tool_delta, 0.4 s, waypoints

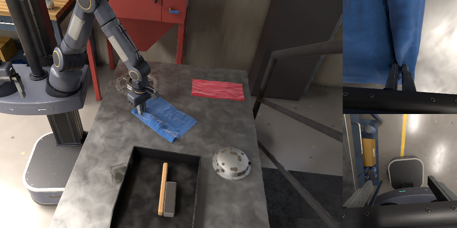R -548 658 738, 0 100 0, -100 0 -5, 110. L -94 884 909, 1 100 1, -71 1 -70, 7. Camera 903, 3 70 71, 100 -4 0

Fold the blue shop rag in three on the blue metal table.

R500500500 L500483476521500499499
